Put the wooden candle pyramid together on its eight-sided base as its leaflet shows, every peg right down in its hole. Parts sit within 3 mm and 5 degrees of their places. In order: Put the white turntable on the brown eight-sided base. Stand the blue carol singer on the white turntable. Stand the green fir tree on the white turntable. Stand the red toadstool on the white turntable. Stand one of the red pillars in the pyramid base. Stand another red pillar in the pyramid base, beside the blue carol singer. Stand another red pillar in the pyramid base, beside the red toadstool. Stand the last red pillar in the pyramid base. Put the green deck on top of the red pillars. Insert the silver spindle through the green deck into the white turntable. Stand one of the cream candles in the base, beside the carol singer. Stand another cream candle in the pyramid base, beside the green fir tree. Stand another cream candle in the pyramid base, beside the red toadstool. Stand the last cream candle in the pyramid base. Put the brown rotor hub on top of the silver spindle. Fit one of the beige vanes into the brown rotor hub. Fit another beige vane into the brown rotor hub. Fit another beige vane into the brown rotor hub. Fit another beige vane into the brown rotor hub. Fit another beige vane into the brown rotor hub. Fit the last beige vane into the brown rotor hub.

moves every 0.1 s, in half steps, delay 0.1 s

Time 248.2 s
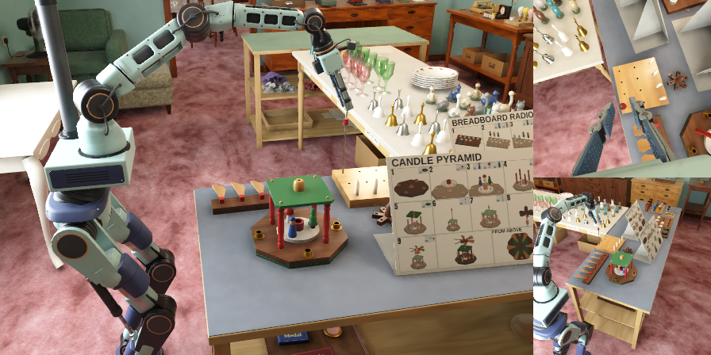C527 R562625633540591506517499401034e447561622

hold
hold
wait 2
R499504503
R500512504499500503500
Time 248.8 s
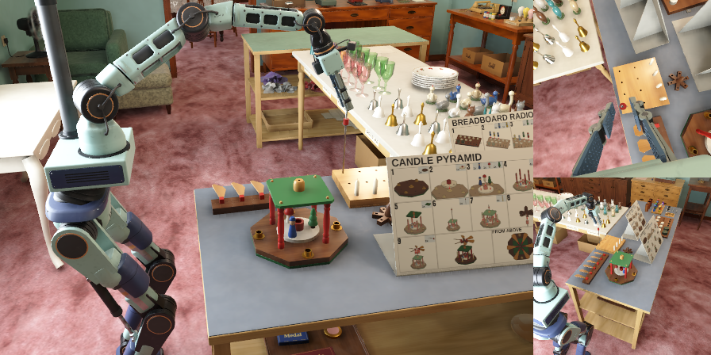C527 R562625634541591507517499401034e446561622

R500532504
R501550502
R498556501
R498550501
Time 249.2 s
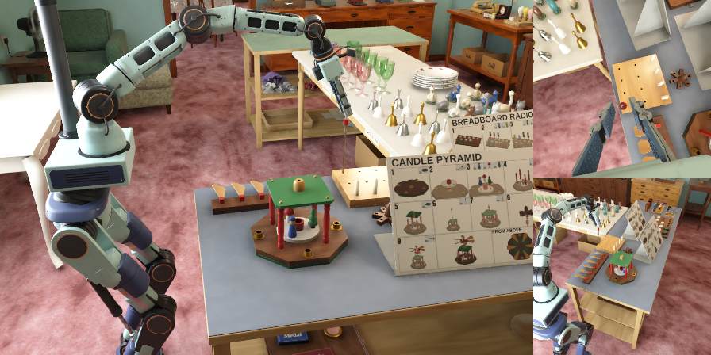C527 R562632634539592506517499401034e447563623

R500536500
R499518498
R499506498
hold
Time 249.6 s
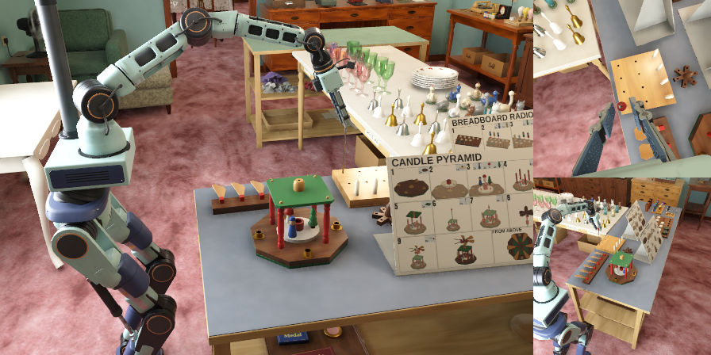C527 R562640634539592506517499401034e448565624

hold
R500500500500500500474
hold
hold
hold
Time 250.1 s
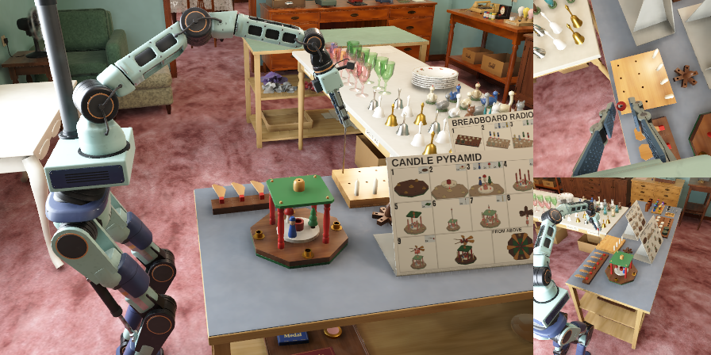C527 R562640634540592506517499401026e448565624

hold
hold
R500498500
R500490500
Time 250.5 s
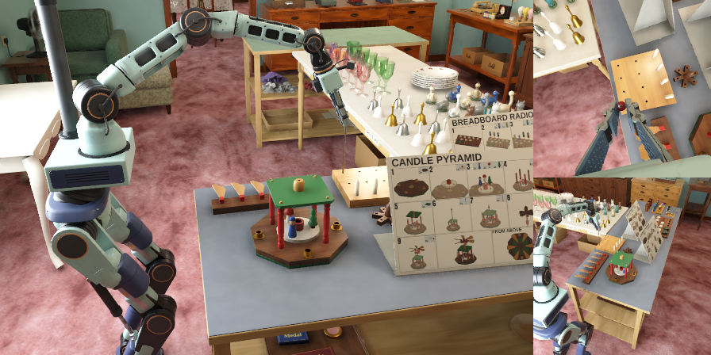C527 R562640634540592506517499402017e448565624

R500478500
R500462500
R498450496
R491444480
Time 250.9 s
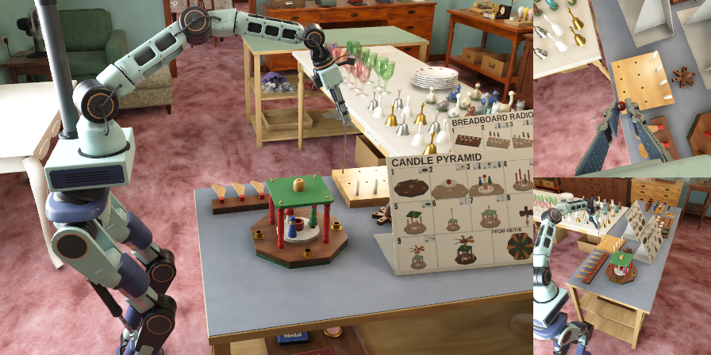C527 R562635634540592506517499402016e447563623

R483440462500502500500e479464492
R472444440500506500500
R463448427500508500500
R459452417500508500500
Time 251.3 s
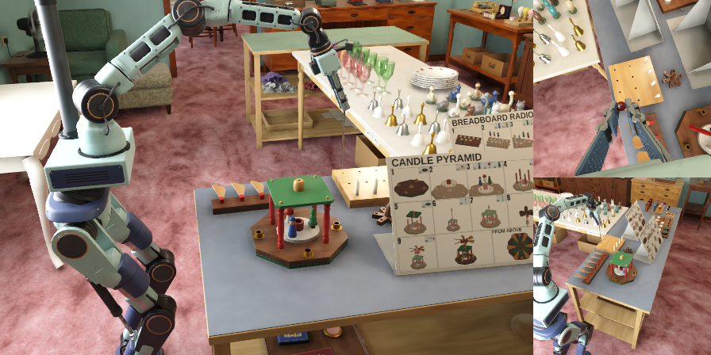C527 R559623626540591505515499401016e443555621

R460456415499508503500
R460460415499510503500
R459460413500512500500
R458460414500512500500
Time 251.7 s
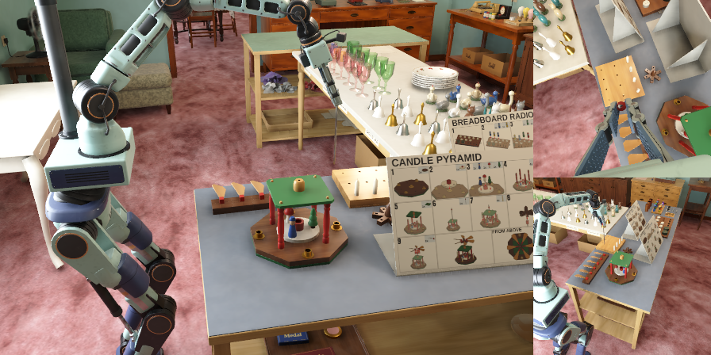C527 R550613608540591503509500400016e434543615

R458460414499512503500
R460462415499512503500
R460460415500510500500e472474477
R459460413500510500500
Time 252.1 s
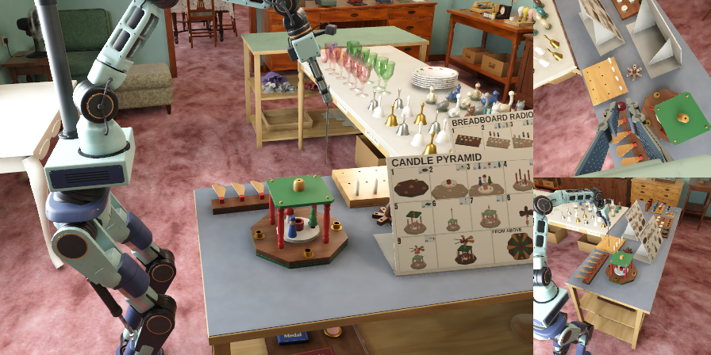C527 R541605589540591500500500400016e427535608

R458460416500512500500
R459460413500512500500
R459462413500510500500
R460464415500510500500
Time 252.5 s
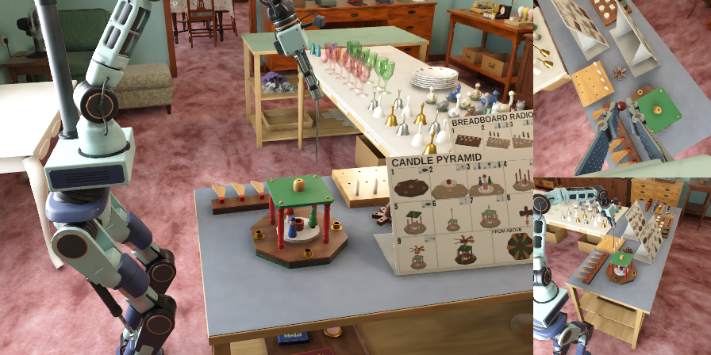C527 R531596569541591497491500400016e420530602

R460470415498510501500
R463480420498508501500
R469492435
R478506455500504500500
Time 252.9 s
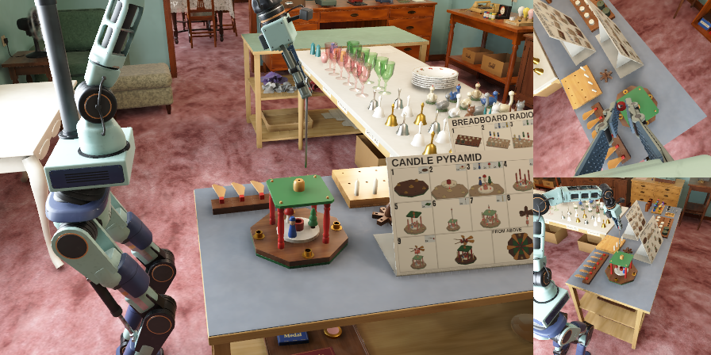C527 R523589551541591494485500401016e416527596

R489516474
R495514489
hold
hold
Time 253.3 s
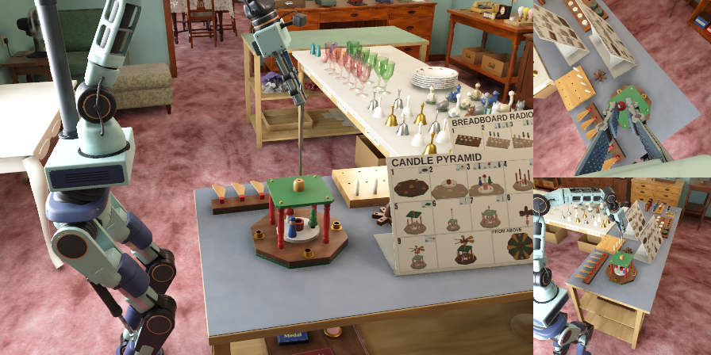C527 R519591544541591493483500401016e415526594

R500500500
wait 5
R500502500
R499506498501500502500
R498510496
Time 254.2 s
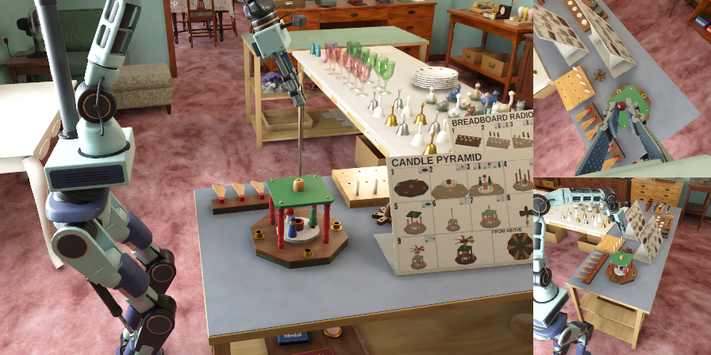C527 R519592544540591493483500401016e416526594

R498510496503500501500
R499510498
R500512500500500500500
R500512500
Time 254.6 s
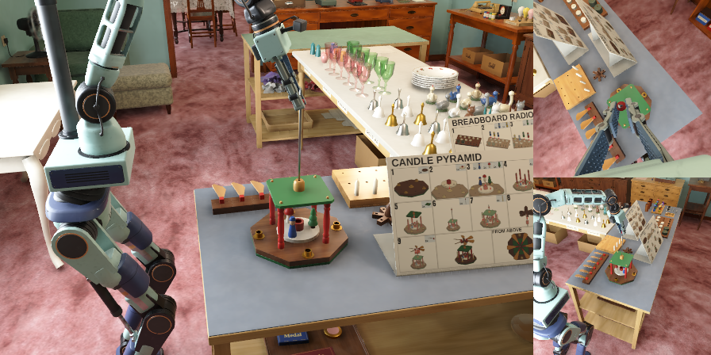C527 R519594543540592494483501401016e417526593

R498510501
R500510500
R500510500
R500512500e505504507
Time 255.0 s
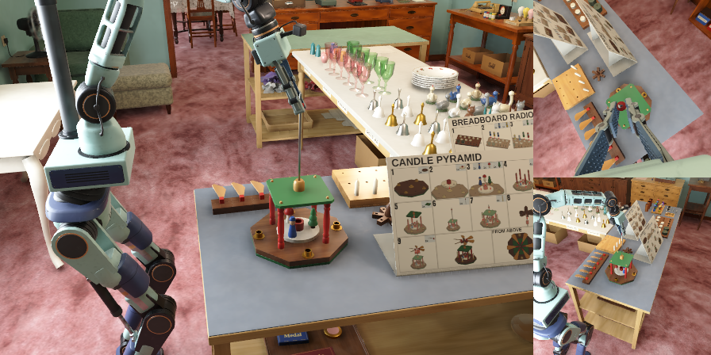C527 R519597543540592494483501401016e417526593

R500512500
R500510500
R500510500
R500510500
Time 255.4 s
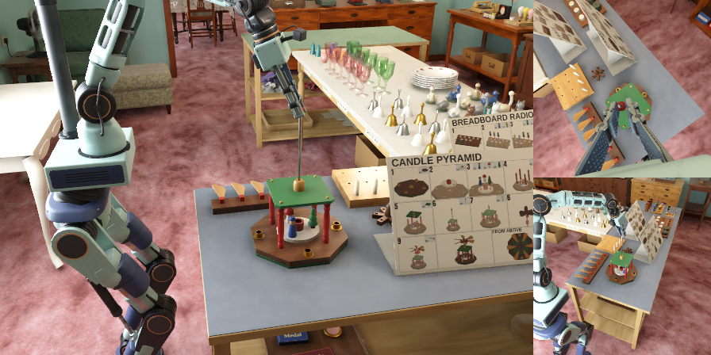C527 R519599543540592494483501401016e417527594

R498512501
R498512501
R500510500
R500506500
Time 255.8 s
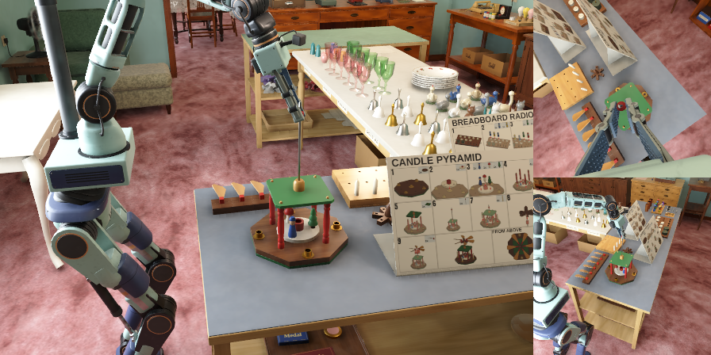C527 R519602543540591494483501401016e417527594

hold
hold
R500502500
R500514500
R500528500
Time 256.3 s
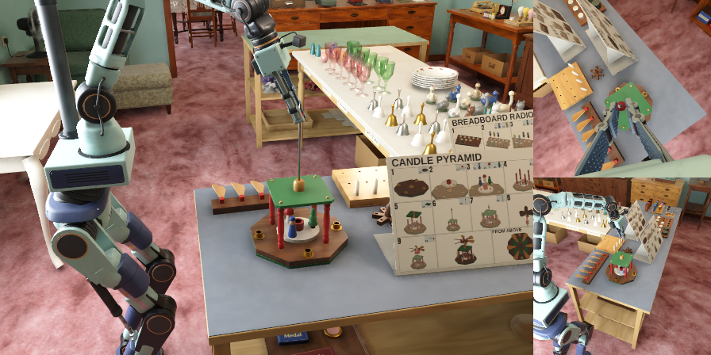C527 R519603543540592494483501401016e418527594

R498546501
R497560499
R497570499
R497570499
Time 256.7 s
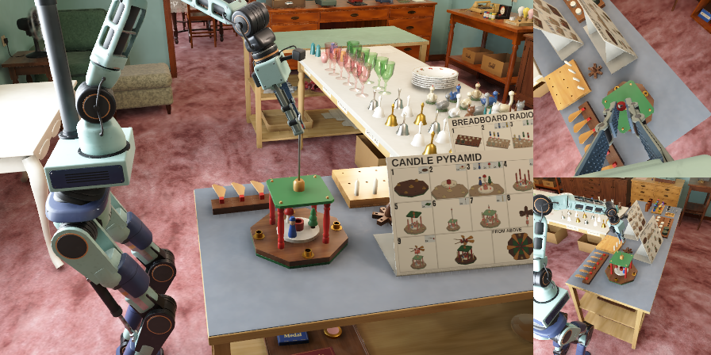C527 R519612543540591494483501401016e420528594

R498562501
R498550501
R500534500
R500520500
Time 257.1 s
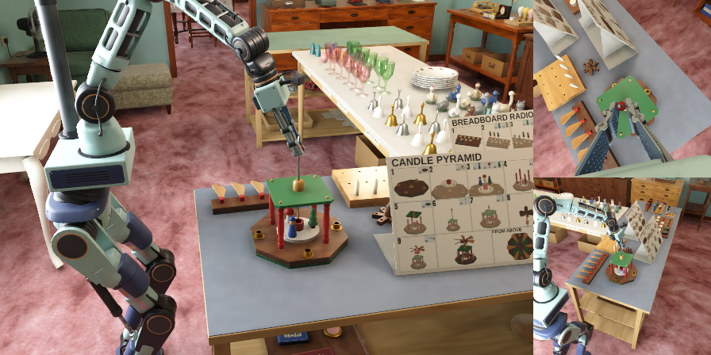C527 R519626543540591494483501401016e424530594

R500508500
hold
hold
hold
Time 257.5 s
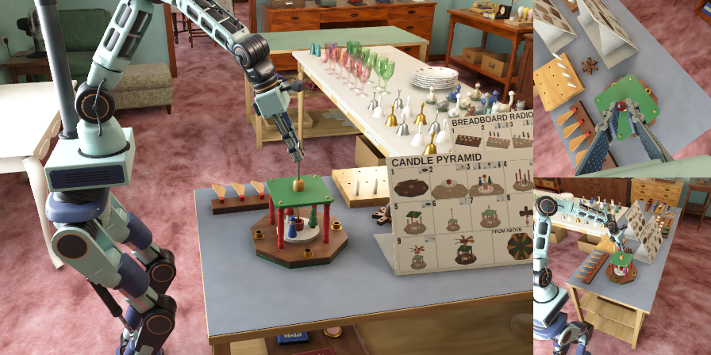C527 R519629543540592494483501401016e425531593

R500504500e506504508
R500508500e506504508
R498512501
R497510499
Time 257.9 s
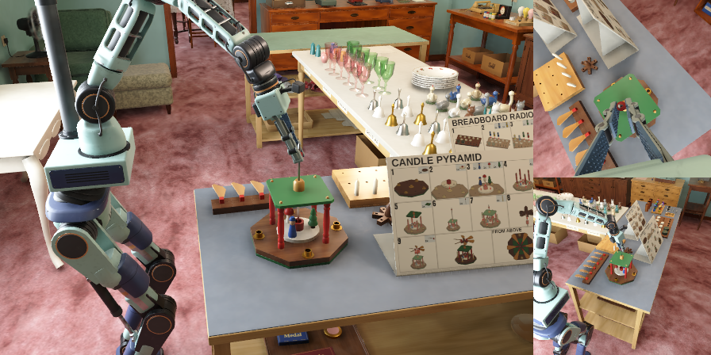C527 R519630543540591494483501401016e425531594

R500510500
R500512500498500501500
R498512501
R498510501
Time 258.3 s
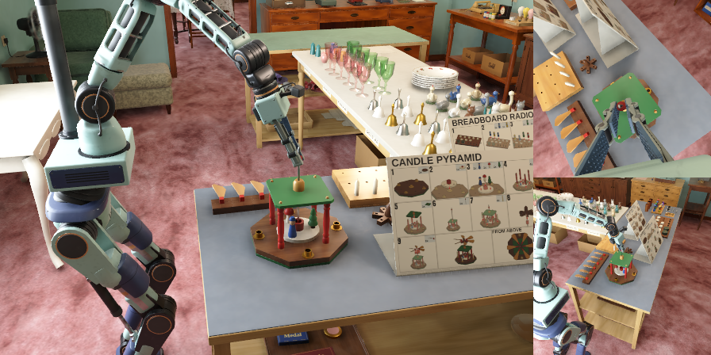C527 R519633543540592494483500401016e426532594

R498510501497500499500
R498512501
R499510498
R499510498
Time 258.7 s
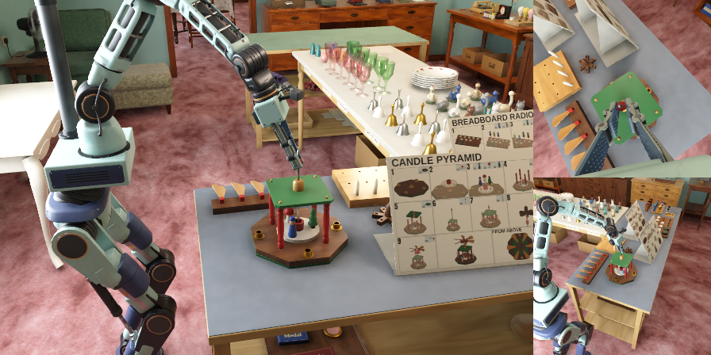C527 R519635544541591493483500401016e426532594

hold
hold
hold
R500502500498500501517
hold
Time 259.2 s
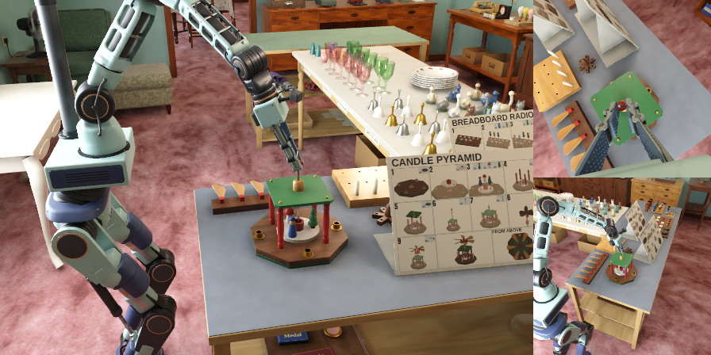C527 R519636544541591493483500401016e427532594

hold
hold
hold
hold
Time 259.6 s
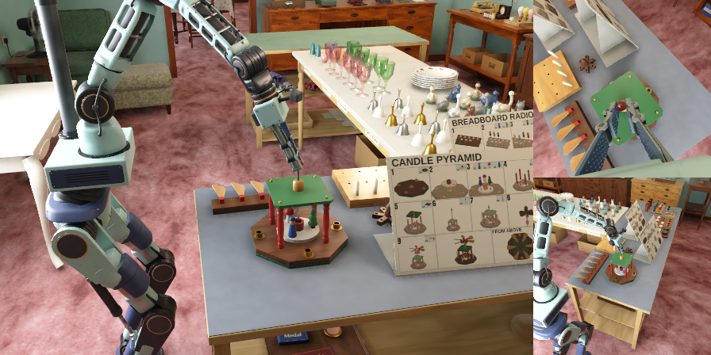C527 R518636544541591493483500401017e427532594

hold
R502500499
hold
R500490500
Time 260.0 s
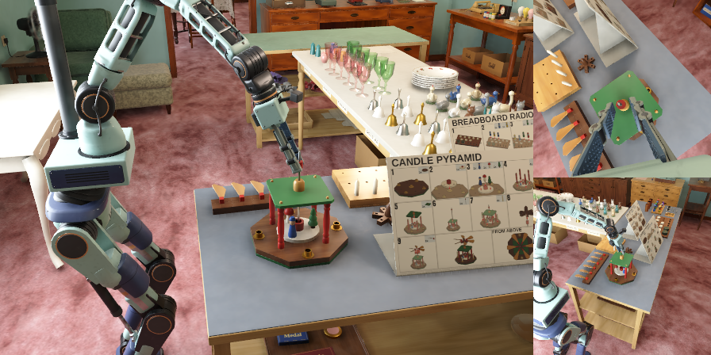C527 R519636544541591492483499401034e427532594

R500472500
R500448500
R501430502
R506426524503498501500
